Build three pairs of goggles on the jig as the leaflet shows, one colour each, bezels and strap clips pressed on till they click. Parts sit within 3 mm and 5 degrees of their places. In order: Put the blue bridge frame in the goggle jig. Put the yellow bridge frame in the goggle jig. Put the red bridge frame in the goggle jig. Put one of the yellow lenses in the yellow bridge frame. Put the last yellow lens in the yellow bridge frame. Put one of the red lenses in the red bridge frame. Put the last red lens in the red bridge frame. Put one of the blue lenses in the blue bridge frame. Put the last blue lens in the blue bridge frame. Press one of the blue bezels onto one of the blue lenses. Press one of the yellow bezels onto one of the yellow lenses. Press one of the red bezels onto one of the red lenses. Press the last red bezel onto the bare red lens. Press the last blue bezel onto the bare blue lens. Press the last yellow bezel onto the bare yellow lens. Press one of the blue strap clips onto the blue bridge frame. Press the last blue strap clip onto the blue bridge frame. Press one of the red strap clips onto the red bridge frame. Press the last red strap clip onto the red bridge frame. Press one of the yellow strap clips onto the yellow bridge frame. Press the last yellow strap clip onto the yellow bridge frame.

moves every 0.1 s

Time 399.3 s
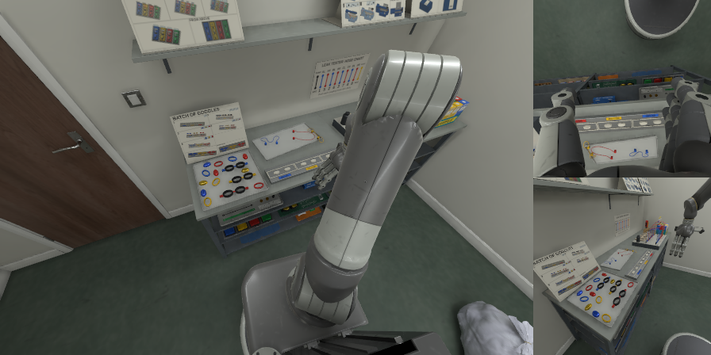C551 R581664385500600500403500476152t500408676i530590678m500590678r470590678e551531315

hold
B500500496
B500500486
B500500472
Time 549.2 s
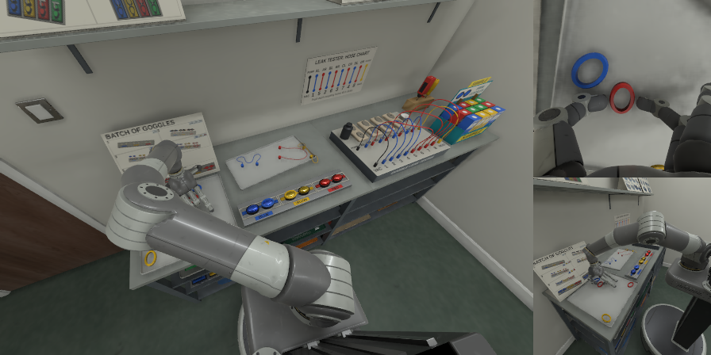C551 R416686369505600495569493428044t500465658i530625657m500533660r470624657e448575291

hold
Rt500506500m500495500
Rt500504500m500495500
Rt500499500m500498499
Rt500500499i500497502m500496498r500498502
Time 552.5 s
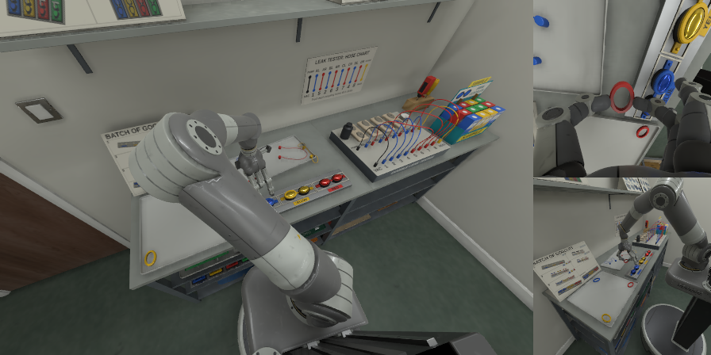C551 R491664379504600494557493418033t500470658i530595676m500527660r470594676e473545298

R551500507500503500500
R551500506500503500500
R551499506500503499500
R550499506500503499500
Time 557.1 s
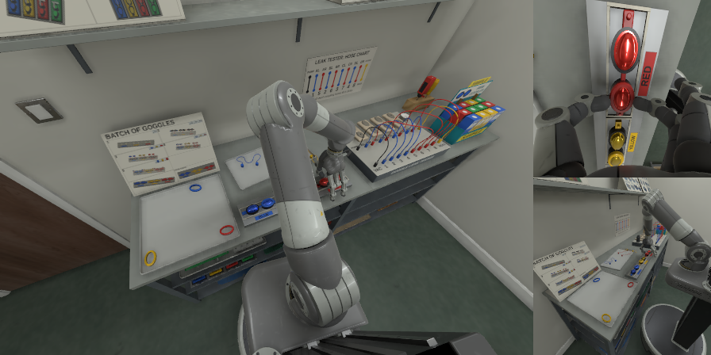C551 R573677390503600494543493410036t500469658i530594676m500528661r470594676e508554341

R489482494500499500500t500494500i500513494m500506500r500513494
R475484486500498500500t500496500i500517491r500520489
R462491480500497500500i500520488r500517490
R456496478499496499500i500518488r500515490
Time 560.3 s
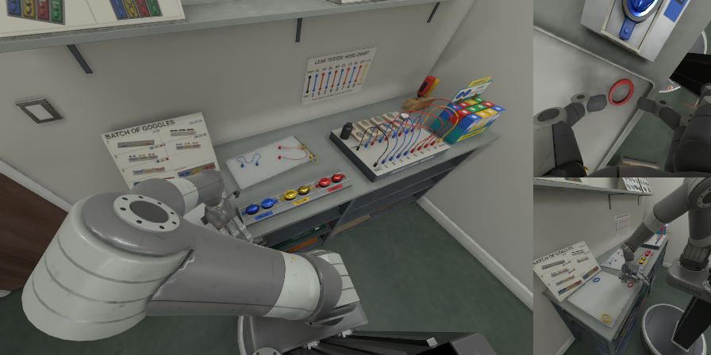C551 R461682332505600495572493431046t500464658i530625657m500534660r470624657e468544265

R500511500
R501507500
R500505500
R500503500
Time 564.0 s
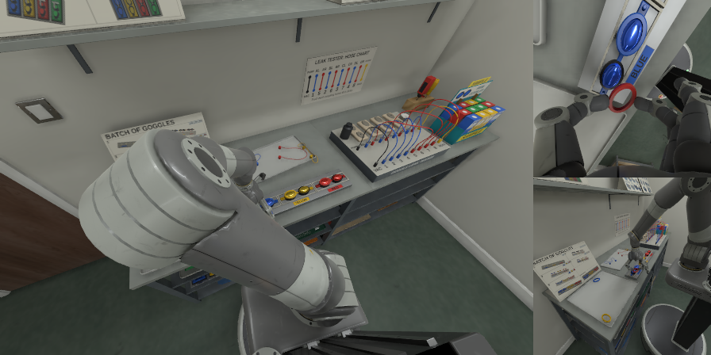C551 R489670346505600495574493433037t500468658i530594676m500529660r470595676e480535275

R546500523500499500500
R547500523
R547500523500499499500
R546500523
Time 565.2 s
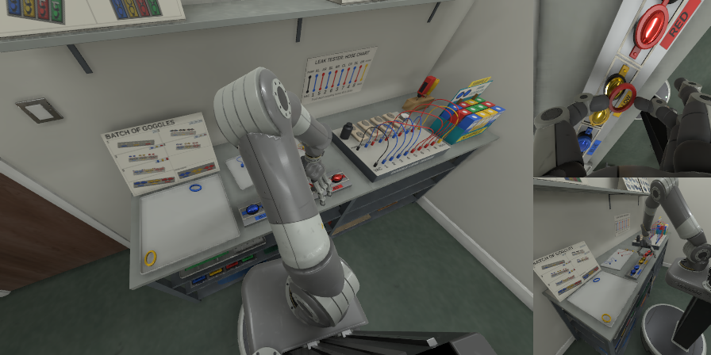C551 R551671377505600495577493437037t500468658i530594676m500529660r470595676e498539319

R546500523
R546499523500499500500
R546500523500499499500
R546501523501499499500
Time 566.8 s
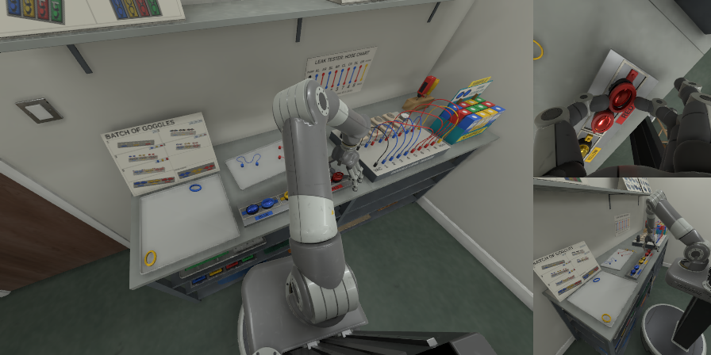C551 R590675397506600496580493440037t500468658i530594676m500529660r470595676e522555345

R500505500
R500504500
R500503500
hold
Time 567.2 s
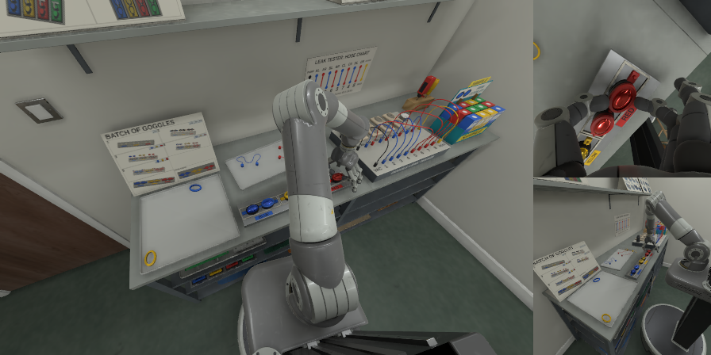C551 R590677397506600496580493440037t500468658i530594676m500529660r470595676e522556346

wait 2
Rt500503499m500495498
Rt500500499m500499500
Rt500498500m500502500
Rt500497500m500503500
Rt500496500i500504498m500505500r500504498
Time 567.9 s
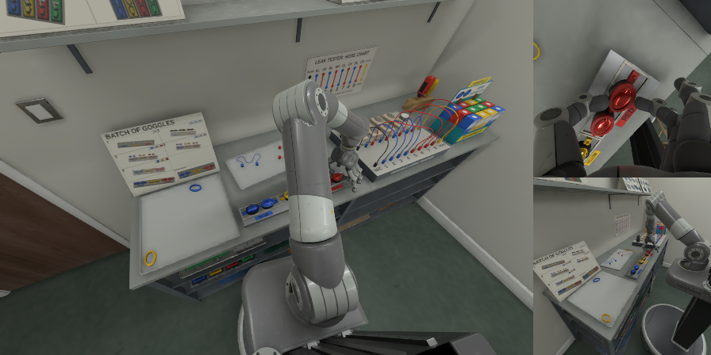C551 R590677397506600496580493440040t500467658i530594676m500530660r470595676e522556346

Rt500497500i500515493r500516491
Ri500522488r500520489
Ri500519488r500520488
Ri500515489r500515489
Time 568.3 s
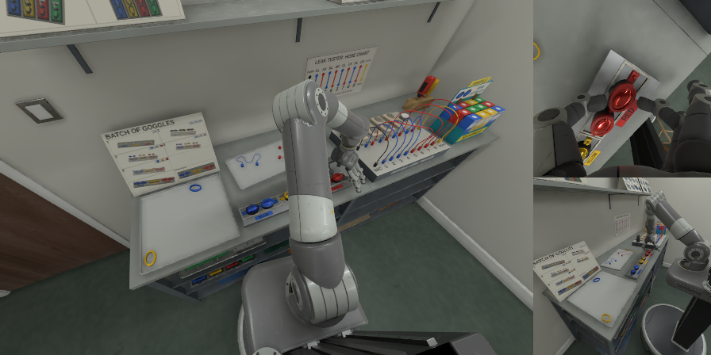C551 R590677397506600496580493440046t500464658i530614666m500534661r470614666e522556346

Ri500510492r500509492
R500500500500504501500
R500500500500510501500i500504497r500505496
R500500500500515500500r500508493
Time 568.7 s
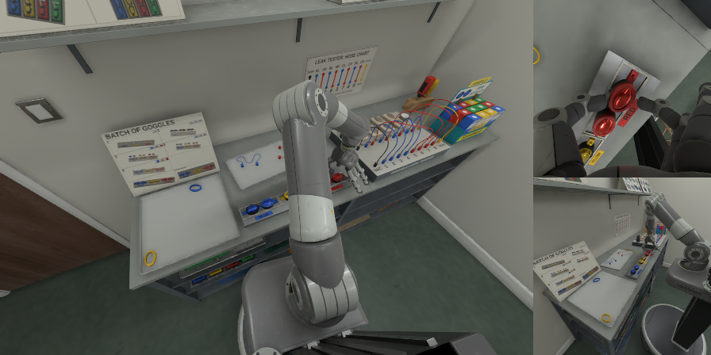C551 R590677397505600495575493434046t500464658i530624658m500534661r470619662e522556346

R499500500500516500500
R499501500500516500500r500504496
R500501499500516500500r500500499
R500500499500516500500
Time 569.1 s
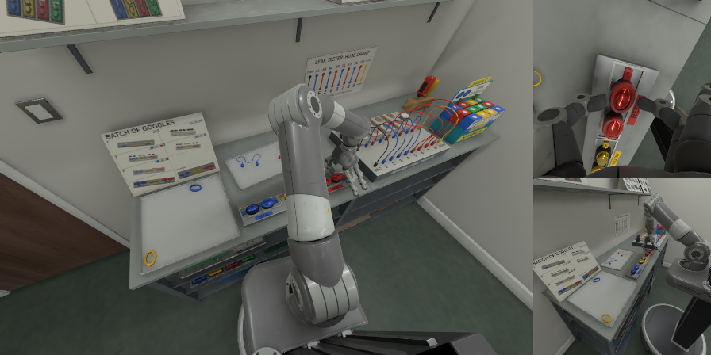C551 R590677397504600494556493417046t500464658i530625657m500534661r470624657e519559348

R500500500500516500500
R500500500500512500500
R500500500
Rr500500501
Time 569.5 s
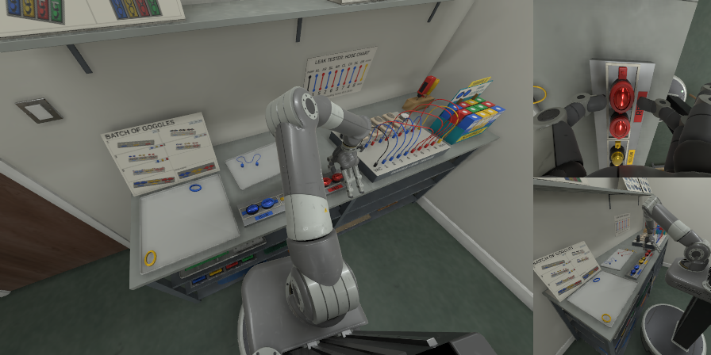C551 R590677397503600494541493409046t500464658i530625657m500534661r470624657e518561349

hold
Rr500500501
Rt500504500m500496500
hold
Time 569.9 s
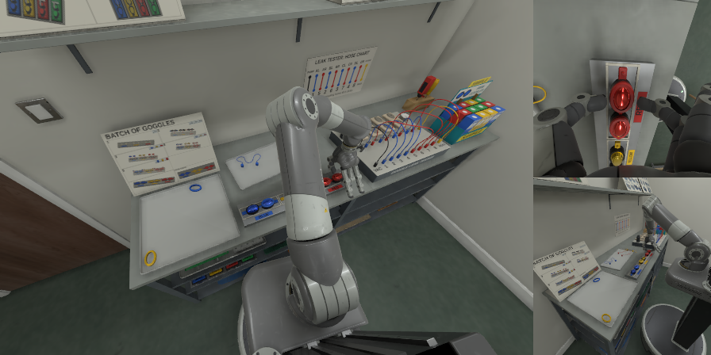C551 R590677397503600494541493409045t500465658i530625657m500533661r470624658e518561349

Rt500503500m500495500
Rt500506500m500495500
Rm500495500
Rm500495500
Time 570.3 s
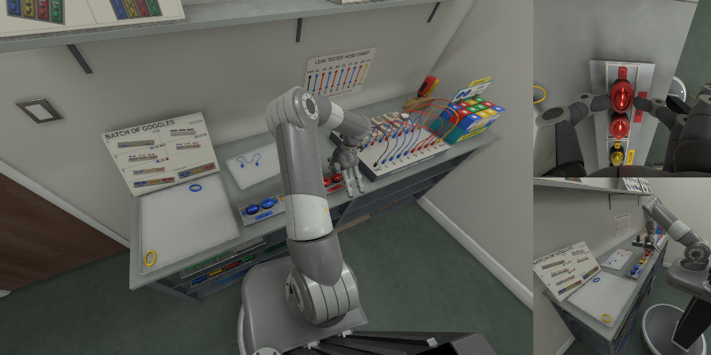C551 R590677397503600494541493409034t500470658i530625657m500527660r470623659e518561349

Rt500499500m500499500
Rt500501498i500498501m500494497r500500499
R500501500i500497503r500498501
R500502500t500503499i500496503m500494498r500498502
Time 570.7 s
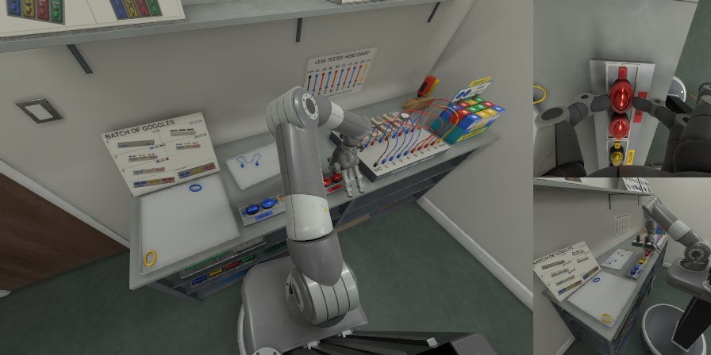C551 R590677397503600494541493409034t500469657i530623659m500526660r470618663e518561349

R500504500t500504499i500493506m500494498r500499500
R500507500m500493497r500500499
R500510500t500505499i500493505m500492497r500499500
R500512500m500491497r500501499
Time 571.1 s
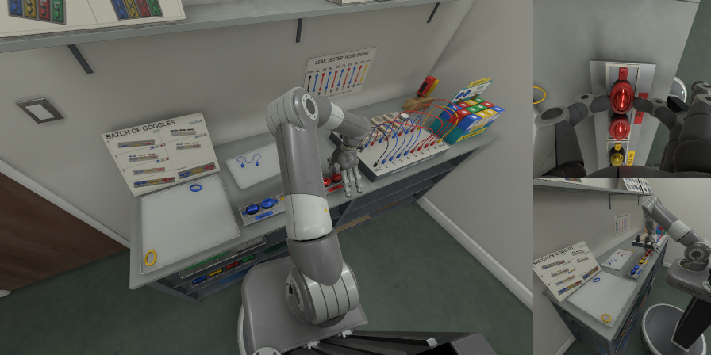C551 R590678398503600494541494409034t500470657i530614665m500527659r470612667e519562350

R500512500t500505499i500496503m500489498r500502498
R500511500t500506499i500494504m500488498r500502498
R500508500i500493504m500487498r500502498
R500503500
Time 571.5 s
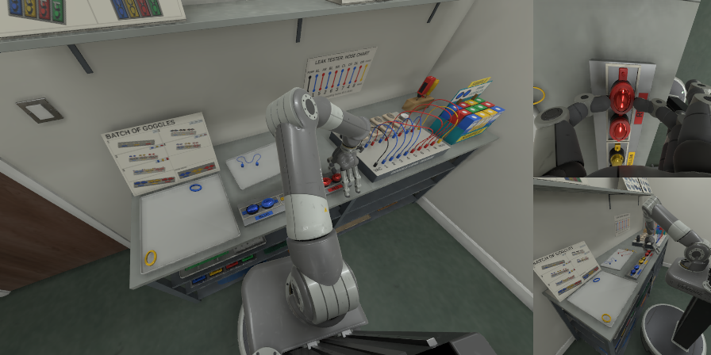C551 R590678397503600494541493409034t500470656i530607670m500527658r470609670e518562350

R500499500t500507499i500495503m500486497r500503498
R500496500t500508498i500495503m500486496
R500496500t500509497i500495503m500485494r500503498
R500497500i500495503m500485493r500501499
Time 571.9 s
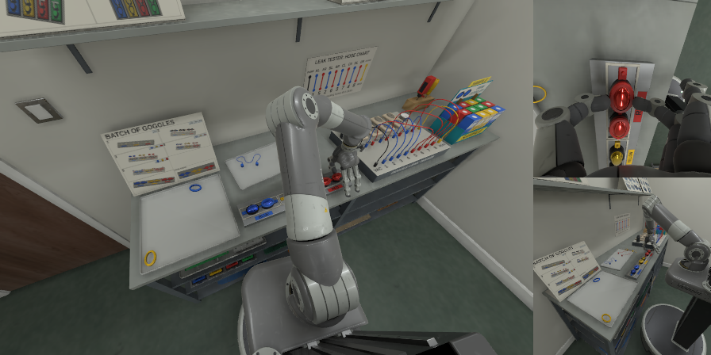C551 R590677397503600494541493409033t500470658i530602673m500526660r470610669e518561349

Rt500510496i500495502m500484492
Ri500495502m500483492r500499500
hold
Rt500505498i500500501m500491496r500502499
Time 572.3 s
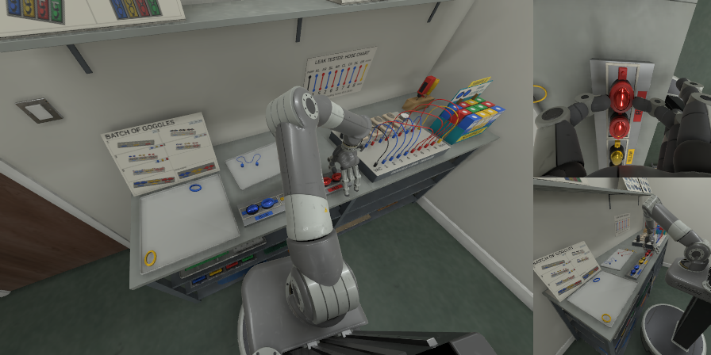C551 R590677397503600494541493409033t500470658i530597675m500526660r470603673e518561349

R500502500t500500499i500503499m500499500
Rt500498500m500502500
Rt500497500m500503500
R498495499t500495500m500505500
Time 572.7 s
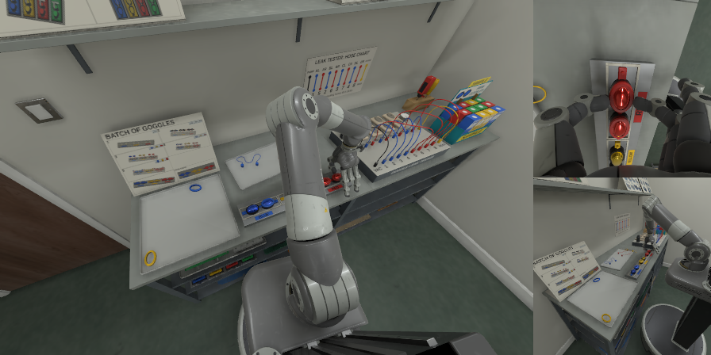C551 R590677397503600494541493409037t500468658i530600674m500528661r470607671e518561349

R494486498500498500500t500493502i500511493m500509502r500509494
R488483497500493500500i500516490m500507502r500507495
R482489496500487500500i500518488r500513490
R479496496500483500500i500515489r500508494
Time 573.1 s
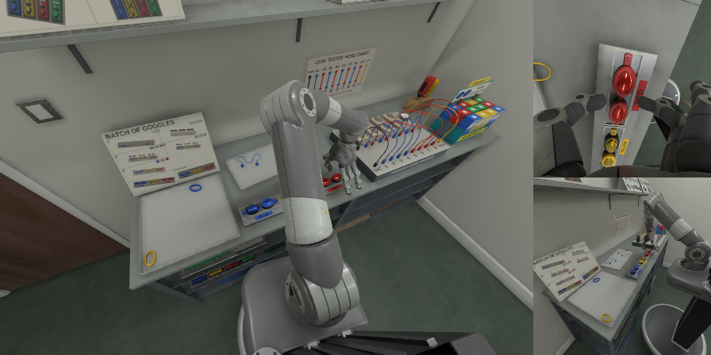C551 R584671396504600495554494416050t500462660i530616664m500536662r470614666e515556344

R477498495500482500500i500510492
R477498494500482500500i500506495r500505496
R477498494500482500500r500505495
R477499495499482500500i500502499r500505495
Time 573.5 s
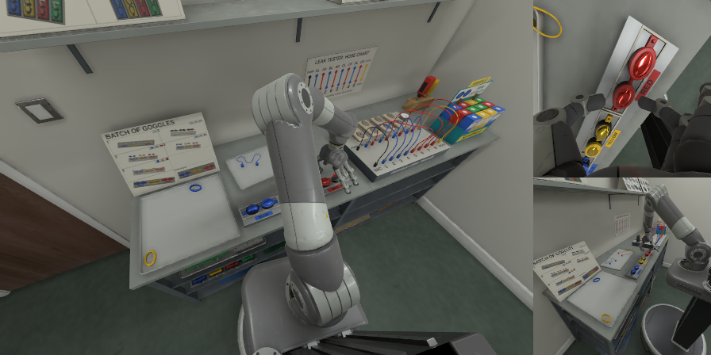C551 R573671393505600496575494435051t500462660i530624658m500536662r470619662e511549337

R477500495499482500500r500505496
R477500495500482500500r500503497
R477499494500482501500
R477499494500482501500r500505496
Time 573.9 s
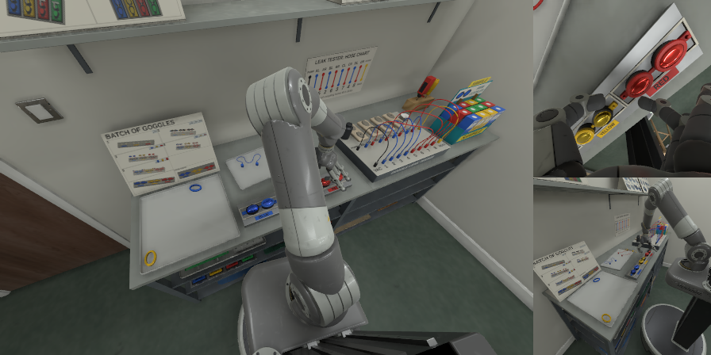C551 R563670391506600498591494459051t500462660i530625657m500536662r470618663e509544331

R478500495500482500500r500503497
R477500495500482500500
R477500494500482500500r500505496
R477500494500482500500r500507494
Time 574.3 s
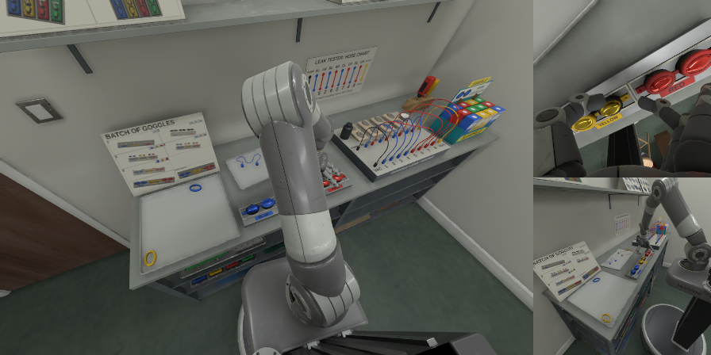C551 R553671388506600500599494486051t500462660i530625657m500536662r470619662e508539324

R478500494499483500500
R477500495499482501500
R477500495500482501500
R478499495500482500500
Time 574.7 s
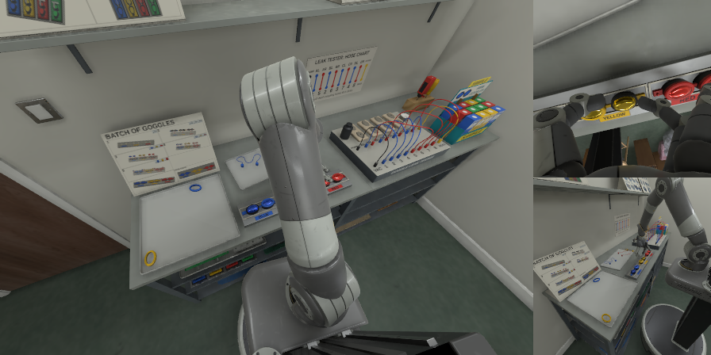C551 R542670386506600501599494515051t500462660i530625657m500536662r470625657e508536319

R477500494500482500500
R477501495500483500500
R478500495500483500500
R477499495499482501500
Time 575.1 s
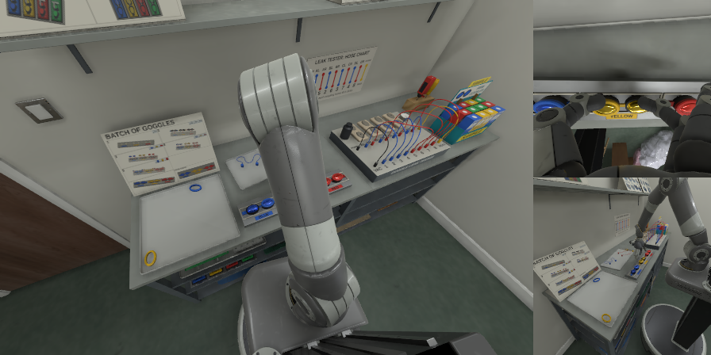C551 R532670383506600503591494542051t500462660i530625657m500536662r470625657e508533314

R477500495499482501500
R477500497500482500500
R477500497500482500500
R477500496500482501500
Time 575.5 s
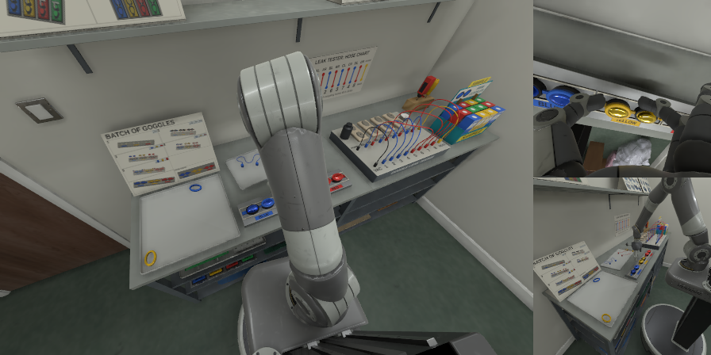C551 R522670382505600504575494566051t500462660i530625657m500536662r470625657e508531311

R477500497500482501500
R478499497500482500500
R477500497500482500500
R476500498499482500500
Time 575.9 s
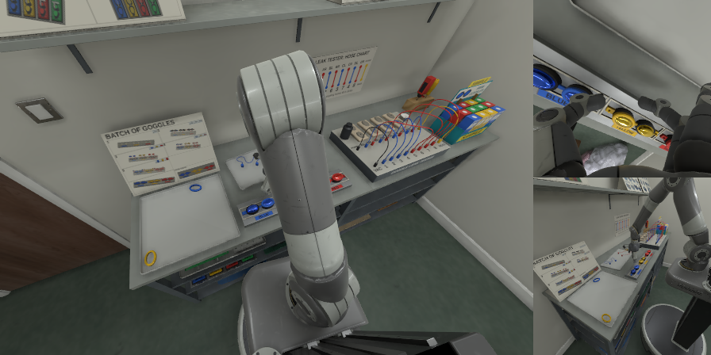C551 R511670380503600505554494584051t500462660i530625657m500536662r470625657e508530309

R477500499499482500500
R477500498500483501500
R477500499500483501500
R477500499500482500500
